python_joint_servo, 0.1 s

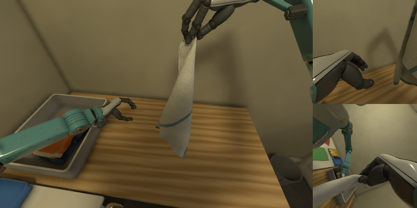R joints 83 21 -38 76 114 -89 -57, 459 -39 643, 11 48 -87, -40 82 41, 0, tips 16 39 125, 22 51 126, 5 49 125. L joints 30 55 -54 106 34 -14 64, 490 159 302, 22 -66 -71, -94 6 -34, 40, tips 15 -19 124, 21 -74 125, 4 -75 125. Torso joints 491. Base. Head 6 46. Camera 103 8 769, 69 7 -72, 10 -99 0
right.servo_j([1.448, 0.367, -0.666, 1.329, 1.995, -1.548, -0.989])
right.gripper.move(0.000)
right.move_thumb(0.016, 0.039, 0.125)
right.move_index(0.022, 0.051, 0.126)
right.move_middle(0.005, 0.049, 0.125)
left.servo_j([0.528, 0.959, -0.937, 1.857, 0.587, -0.253, 1.117])
left.gripper.move(0.040)
left.move_thumb(0.015, -0.019, 0.124)
left.move_index(0.021, -0.074, 0.125)
left.move_middle(0.004, -0.075, 0.125)
torso.move(0.491)
base.move(0.000, 0.000, 0.000)
head.move(0.101, 0.800)

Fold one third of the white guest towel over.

right.servo_j([1.449, 0.367, -0.666, 1.328, 1.996, -1.549, -0.990])
right.move_thumb(0.019, 0.071, 0.111)
right.move_index(0.019, 0.030, 0.116)
right.move_middle(0.005, 0.041, 0.120)
left.servo_j([0.570, 0.915, -1.026, 1.765, 0.692, -0.160, 1.128])
head.move(0.100, 0.799)
